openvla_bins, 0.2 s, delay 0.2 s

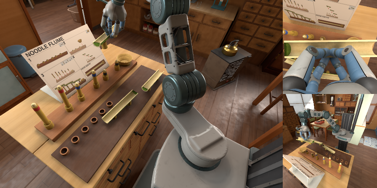R -158 -315 781, -33 57 75, 86 -15 49, 5, tips 0 -11 157, 11 0 157, 0 13 156, -13 0 157. Base. Camera 694, 6 -67 -74

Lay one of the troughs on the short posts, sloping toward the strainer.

127 142 145 127 130 132 0 128 128 128 128 128 127 129 128 128 128 128 128 128 128 128
